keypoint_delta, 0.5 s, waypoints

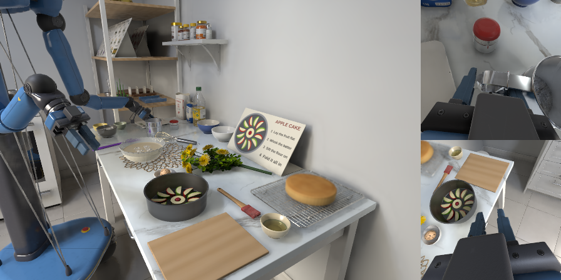R -336 251 642, 65 70 -31, -43 0 -90, 25. L -358 452 1599, 76 65 7, 9 0 -100, 53. Base. Camera 502, 0 34 94, 100 0 0

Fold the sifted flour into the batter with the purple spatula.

R500500500 L492493499 B500500500
